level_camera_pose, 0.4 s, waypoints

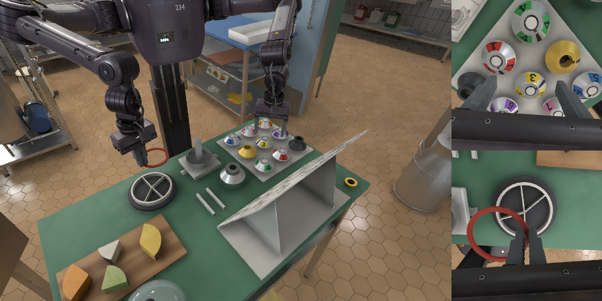R -253 513 527, -1 100 -1, -69 -1 -72, 6. L 160 545 718, 0 100 0, -98 0 22, 84. Base. Camera 1505, 0 67 75, 100 0 0
R437628382499600499431499428006 L540636430500600500402500522084 B500500500

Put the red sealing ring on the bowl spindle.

R466625407500600500437500423000
